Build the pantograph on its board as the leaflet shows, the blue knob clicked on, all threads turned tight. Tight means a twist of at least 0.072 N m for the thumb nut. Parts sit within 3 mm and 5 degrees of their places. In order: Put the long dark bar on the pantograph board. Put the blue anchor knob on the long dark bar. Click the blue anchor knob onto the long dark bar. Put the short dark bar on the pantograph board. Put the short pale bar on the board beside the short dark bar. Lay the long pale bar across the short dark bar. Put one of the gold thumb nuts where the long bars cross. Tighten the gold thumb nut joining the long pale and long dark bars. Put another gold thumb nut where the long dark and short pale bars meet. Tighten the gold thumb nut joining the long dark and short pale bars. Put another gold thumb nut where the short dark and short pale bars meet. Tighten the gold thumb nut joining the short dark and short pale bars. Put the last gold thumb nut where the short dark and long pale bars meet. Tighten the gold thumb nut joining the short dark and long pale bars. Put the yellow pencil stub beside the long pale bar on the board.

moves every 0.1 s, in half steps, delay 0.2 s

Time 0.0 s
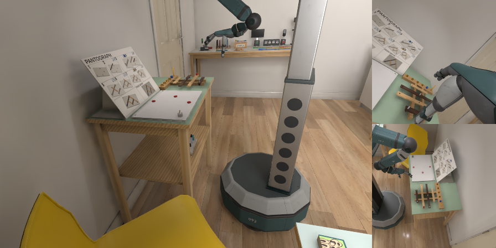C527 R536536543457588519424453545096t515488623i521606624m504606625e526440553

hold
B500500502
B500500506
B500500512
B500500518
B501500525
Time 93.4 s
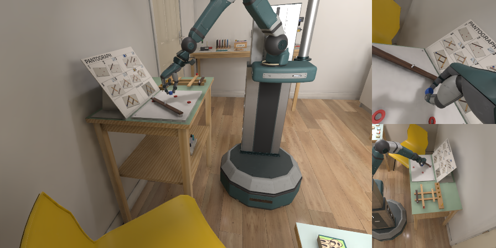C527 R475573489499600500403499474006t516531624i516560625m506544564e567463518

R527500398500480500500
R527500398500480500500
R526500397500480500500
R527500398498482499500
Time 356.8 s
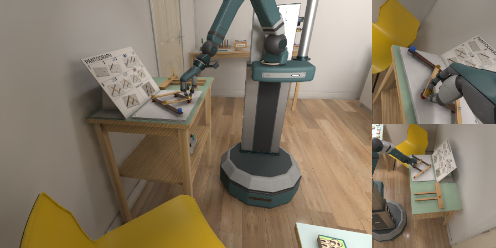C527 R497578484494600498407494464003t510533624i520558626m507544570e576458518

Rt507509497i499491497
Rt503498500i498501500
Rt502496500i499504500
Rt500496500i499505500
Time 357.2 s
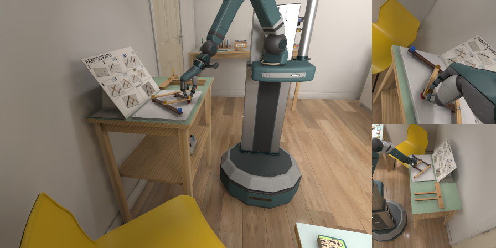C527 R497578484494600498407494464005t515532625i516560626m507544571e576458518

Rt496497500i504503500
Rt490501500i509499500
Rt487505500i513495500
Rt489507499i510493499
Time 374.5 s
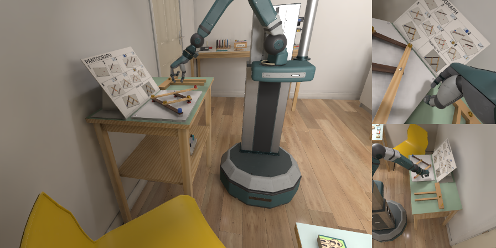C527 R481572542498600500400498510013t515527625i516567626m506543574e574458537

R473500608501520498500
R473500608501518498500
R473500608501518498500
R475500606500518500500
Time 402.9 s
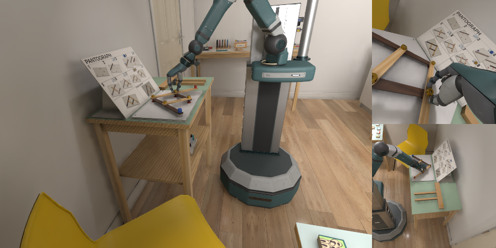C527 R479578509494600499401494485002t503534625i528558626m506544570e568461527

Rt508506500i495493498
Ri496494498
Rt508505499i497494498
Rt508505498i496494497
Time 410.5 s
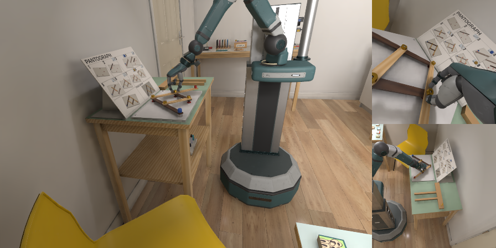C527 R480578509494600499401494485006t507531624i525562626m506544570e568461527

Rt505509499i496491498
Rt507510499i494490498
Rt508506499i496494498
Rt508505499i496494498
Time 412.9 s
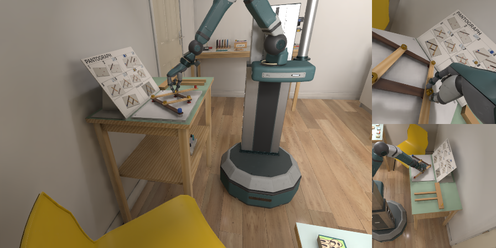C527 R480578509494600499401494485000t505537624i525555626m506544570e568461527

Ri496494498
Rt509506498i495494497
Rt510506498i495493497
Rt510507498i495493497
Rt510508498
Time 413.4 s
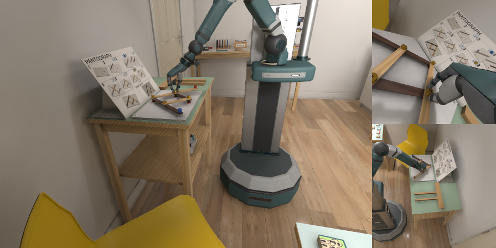C527 R479578509494600499401494485001t507535624i521558626m506544570e568461527

Rt509509497
Rt506499500i498500500
Rt505496500i498503500
Rt504495500i499504500
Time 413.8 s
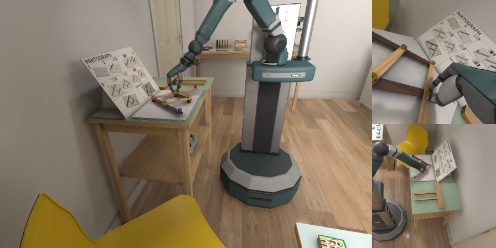C527 R479578509494600499401494485004t512533624i516560626m506544570e568461527

Rt501496500i502503499
Rt493499500i507500499
Rt488502500i511497499
Rt487505500i512494500
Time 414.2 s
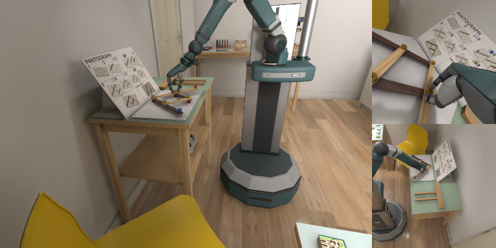C527 R479578509494600499401494485009t515530624i516563626m506544570e568461527

Rt492506500i506494500
Rt500508499i500492499
Rt506510499i495490498
Rt508509499i495490498
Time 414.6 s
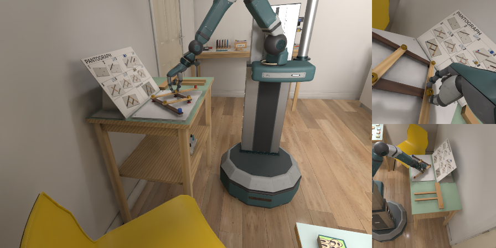C527 R480578509494600499401494485002t503534624i528558625m506544570e568461527

Rt508505500i496494498
Rt508505499
Ri496494497
Rt509505498i495494497
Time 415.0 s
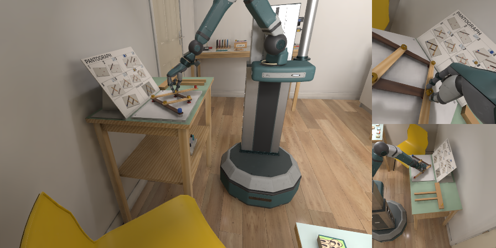C527 R479578509494600499401494485000t505537624i525556626m506544570e568461527

Rt510506498i495494497
Rt511506498i495493497
Ri496492497
Rt510508498
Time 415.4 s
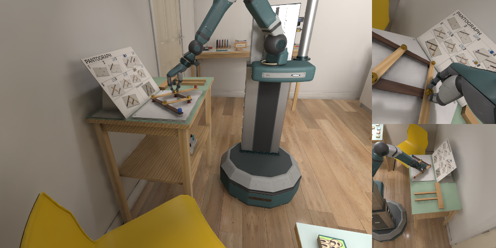C527 R479578509494600499401494485001t508535624i521559626m506544570e568461527

hold
Rt506497500i499502500
Rt505495500i499504500
Rt502495500
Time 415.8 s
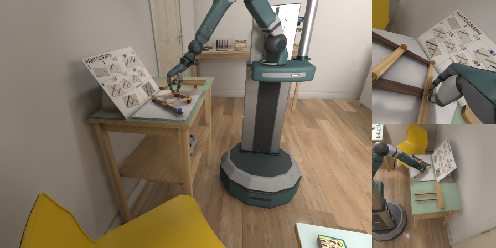C527 R479578509494600499401494485004t513533624i516561626m506544570e568461527

Rt496497500i505501500
Rt490501500i510498500
Rt486504500i512495500
Rt489506500i508494499
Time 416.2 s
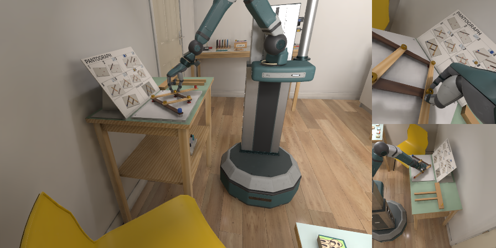C527 R480578509494600499401494485009t512530624i520563626m506544570e568461527

Rt496507500i502493499
Rt504509499i497491498
Rt508510499i495490498
Rt509506499i496493498
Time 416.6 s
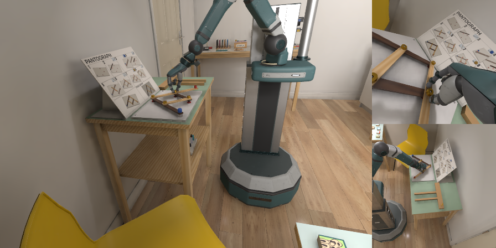C527 R480578509494600499401494485000t503535624i527557625m506544570e568461527

Ri496494498
Rt508505499
Rt509505498i496494497
Rt509506498i495494497
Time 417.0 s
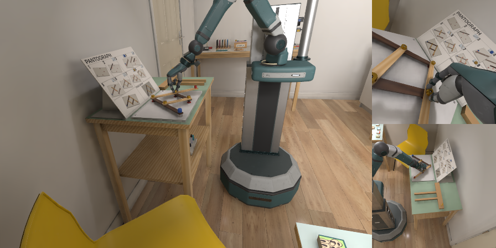C527 R479578509494600499401494485000t506536624i525556626m506544570e568461527

Rt510506498i495493497
Rt509507498i495492497
Rt509508498
hold
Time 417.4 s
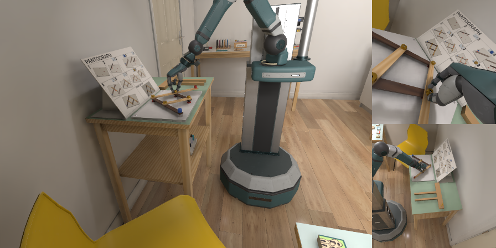C527 R479578509494600499401494485002t510534624i519559626m506544570e568461527

Rt504499500i499501500
Rt503495500i499504500
hold
Rt498496500i502503500
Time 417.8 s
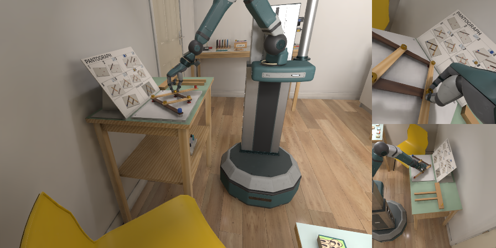C527 R479578509494600499401494485005t514533625i516561626m506544570e568461527

Rt492499500i508500500
Rt487502500i512496500
Rt487505500i511494499
Rt493506500i505493499
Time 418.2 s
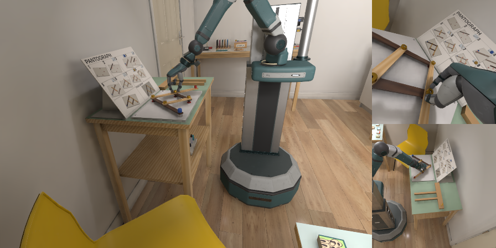C527 R480578509494600499401494485008t512530624i520563626m506544570e568461527

Rt501508499i499492498
Rt507510499i495490498
Rt509507499
hold
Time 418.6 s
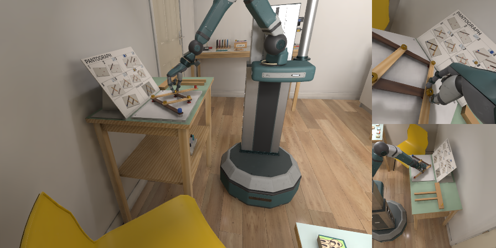C527 R480578509494600499401494485000t504537624i527555625m506544570e568461527

Rt508505499i496495498
Rt508505499i495495497
Rt509505498i495495497
Rt509506498i495494497
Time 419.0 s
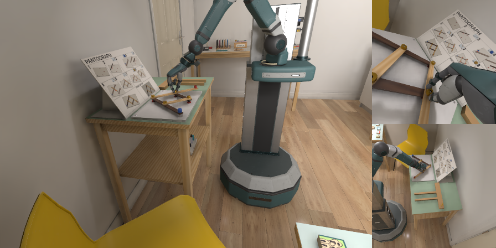C527 R479578509494600499401494485000t506536624i525556626m506544570e568461527

Rt510507498i496493497
Rt509508498i496492497
Rt509508497
Rt506499500i498500500
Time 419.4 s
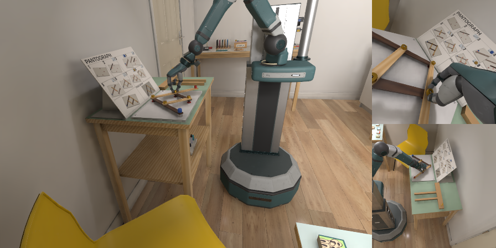C527 R479578509494600499401494485003t510534624i519559626m506544570e568461527

Rt504497500i499502500
Rt503495500i499504500
Rt500496500i501503500
R500502500t494498500i506501500
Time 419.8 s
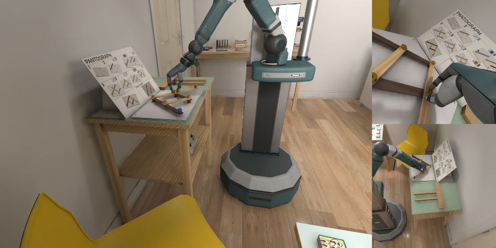C527 R479578509494600499401494485007t516531624i515562626m506544570e568461527

Rt488501500i510498500
Rt486504500i512495499
Rt490506500i507494499
Rt498507500i501492499
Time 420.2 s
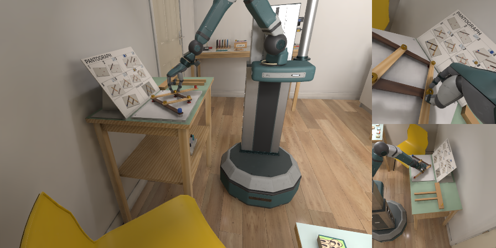C527 R480578509494600499401494485006t507531624i525562626m506544570e568461527

Rt505509499i496490498
Rt508510499i495490498
Rt508505499i496493498
Ri496494498
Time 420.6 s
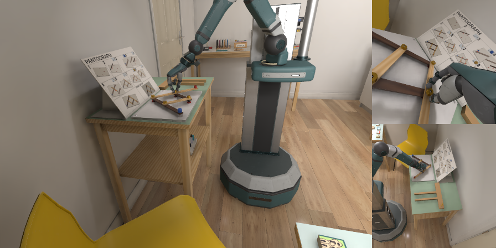C527 R480578509494600499401494485000t504537624i526555625m506544570e568461527

Rt508504499
Rt509505498i496494497
Rt510506498i495494497
Rt510506498i495494497
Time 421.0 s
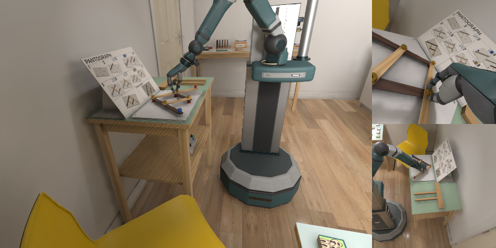C527 R479578509494600499401494485000t506536624i524556626m506544570e568462527

Rt510507498i495493497
Rt510508498
hold
Rt506498500i499501500
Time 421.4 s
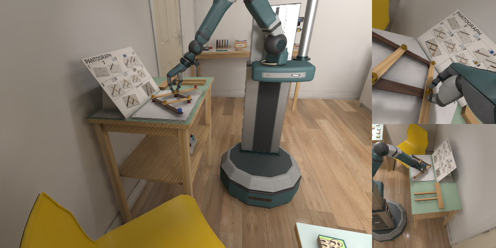C527 R479578509494600499401494485003t510534624i517560626m506544570e568461527

Rt504495500i499504500
Rt503495500
Rt497497500i503502499
Rt491500501i509499500
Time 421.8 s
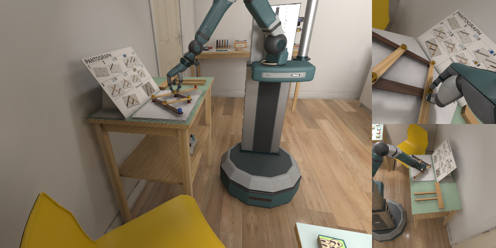C527 R479578509494600499401494485007t515531624i515562626m506544570e568461527

Rt487503500i512496500
Rt488505500i510494500
Rt495506499i504493499
Rt502508499i498491498
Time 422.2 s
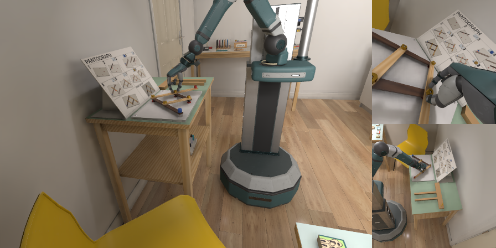C527 R480578509494600499401494485005t506532624i525561626m506544570e568461527

Rt507510499i495490498
Rt508506500i495493499
Rt508505500i496494498
Rt508505499i496494497
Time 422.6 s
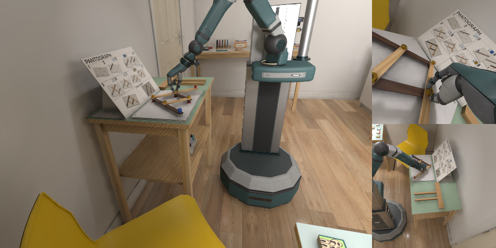C527 R480578509494600499401494485000t505537624i526555626m506544570e568461527

Rt508505499i496494497
Rt510505498i496494497
Rt510506498i495493497
Rt511506498
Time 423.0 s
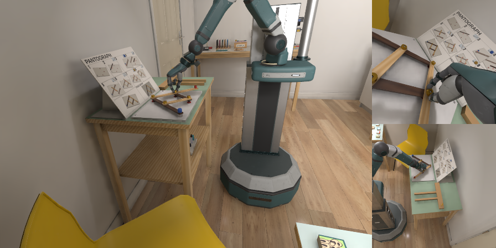C527 R479578509494600499401494485000t506536624i523557626m506544570e568461527

Ri496492497
Rt509508497
Rt506499500i498500500
Rt505496500i499503500
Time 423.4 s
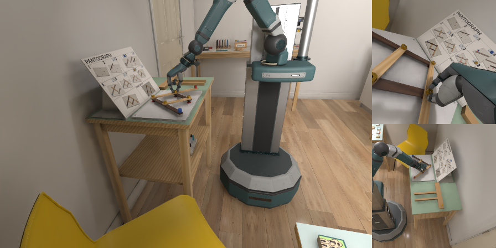C527 R479578509494600499401494485003t511533624i517560626m506544570e568461527

Rt504495500i499504500
Rt501496500i502503499
Rt494498500i507501499
Rt488502501i511497500
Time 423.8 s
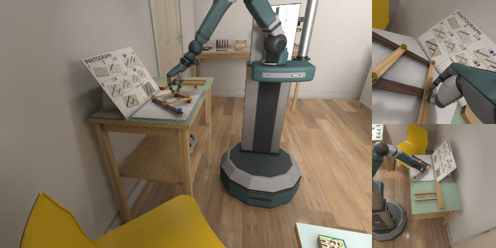C527 R479578509494600499401494485008t515530624i515563626m506544570e568462527

Rt487505500i512494500
Rt492506500i507493500
Rt499508499i500492499
Rt506509499i495490498
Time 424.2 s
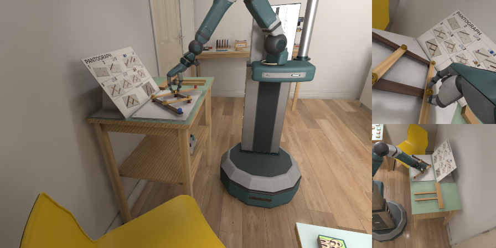C527 R480578509494600499401494485003t504534624i529559626m506544570e568461527

Rt507510499i494491498
Rt508505500i496494498
Ri496494498
Rt509505499i496494497
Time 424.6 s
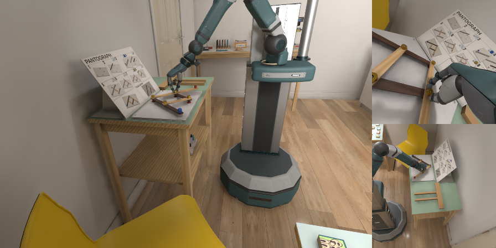C527 R480578509494600499401494485000t505537624i525556626m506544570e568461527

Rt509505498i495494497
Rt510505498i495494497
Rt511506498i496493497
Rt511507498i496492497
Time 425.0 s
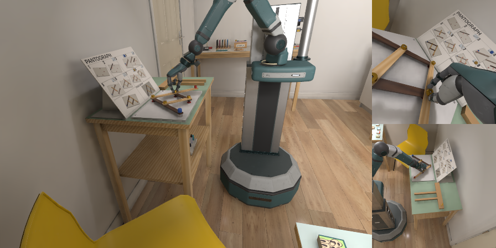C527 R479578509494600499401494485001t507535624i521558626m506544570e568462527

hold
hold
Rt505497500i499502500
Rt505495500i500504500
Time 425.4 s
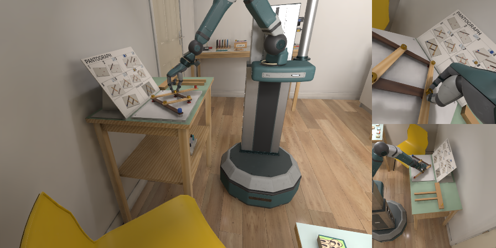C527 R479578509494600499401494485004t512533624i515560626m506544570e568461527

Rt502495500
Rt497497500i505502499
Rt490500500i510498499
R500502500t487504500i512495500
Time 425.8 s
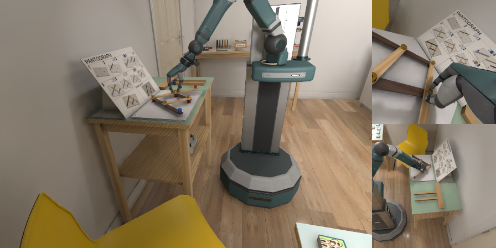C527 R479578509494600499401494485008t515530624i516563626m506544570e568462527

Rt490505500i509494500
Rt496507500i502493500
Rt504509499i497491498
Rt507510499i495490498
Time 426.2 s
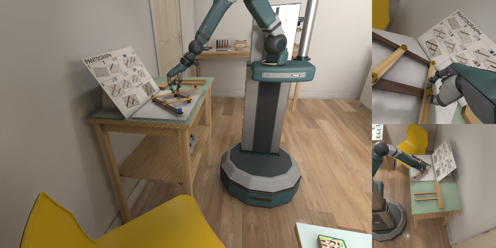C527 R480578509494600499401494485000t503535624i528557625m506544570e568461527

Rt508506500i496493498
Ri496494498
Rt508505499i495494497
Rt509505498i495494497
